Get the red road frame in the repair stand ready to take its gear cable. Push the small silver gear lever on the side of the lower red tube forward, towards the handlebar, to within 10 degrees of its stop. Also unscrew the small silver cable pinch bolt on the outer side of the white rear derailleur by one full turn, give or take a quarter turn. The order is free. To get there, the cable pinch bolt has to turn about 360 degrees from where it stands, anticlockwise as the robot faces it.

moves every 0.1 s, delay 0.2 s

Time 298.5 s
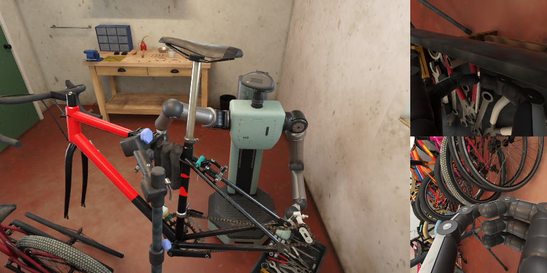C534 R404738516441563449511569572000t500500645i523511608m500511608r477511608e462636511 L606833454466585459555553565000t500510628i523414642m500493630r477422645e653765558

hold
L501501500
L501502501
L501502501
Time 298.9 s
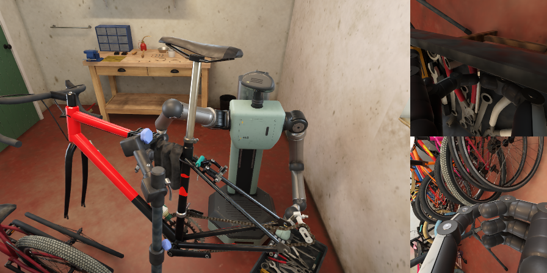C534 R404738516441563449511569572000t500500645i523511608m500511608r477511608e462636511 L606834454466585459555553564000t500510628i523414642m500493630r477422645e653765558

L501503500
L500499500
hold
hold
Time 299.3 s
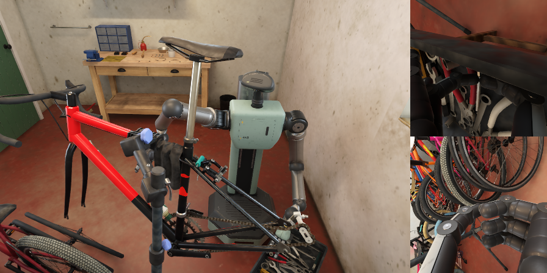C534 R404738516441563449511569572000t500500645i523511608m500511608r477511608e462636511 L606835454467585459555553565000t500510628i523414642m500493630r477422645e653765558

hold
hold
hold
L502500501500499501500
L502501502t500496497m500507496r500501500
